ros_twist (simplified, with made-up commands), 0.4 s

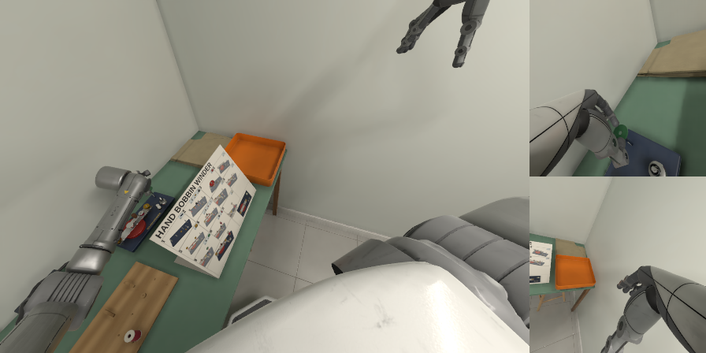R 383 -583 615, 0 0 -100, 100 0 0, 104, tips 9 -10 133, 25 112 135, 7 113 135, -11 113 131. L 799 225 84, 1 -10 -99, -99 -17 0, 11, tips 16 -31 123, 18 -70 124, 7 -47 73, -10 -44 66. Base. Camera 124 -37 736, 59 -29 -76, -45 -90 0

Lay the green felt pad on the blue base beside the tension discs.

right_twist: {linear: {x: 0.000, y: 0.000, z: 0.000}, angular: {x: 0.00, y: 0.00, z: 0.00}}
right_gripper: {position: 0.104}
right_thumb: {thumb_x: 0.000, thumb_y: 0.000, thumb_z: 0.000}
right_index: {index_x: 0.000, index_y: 0.000, index_z: 0.000}
right_middle: {middle_x: 0.000, middle_y: 0.000, middle_z: 0.000}
right_ring: {ring_x: 0.000, ring_y: 0.000, ring_z: 0.000}
left_twist: {linear: {x: 0.001, y: 0.001, z: -0.008}, angular: {x: 0.00, y: 0.00, z: 0.00}}
left_gripper: {position: 0.000}
left_thumb: {thumb_x: 0.000, thumb_y: 0.000, thumb_z: 0.000}
left_index: {index_x: 0.000, index_y: 0.000, index_z: 0.000}
left_middle: {middle_x: 0.000, middle_y: 0.000, middle_z: 0.000}
left_ring: {ring_x: 0.000, ring_y: 0.000, ring_z: 0.000}
cmd_vel: {linear: {x: 0.000, y: 0.000}, angular: {z: 0.000}}
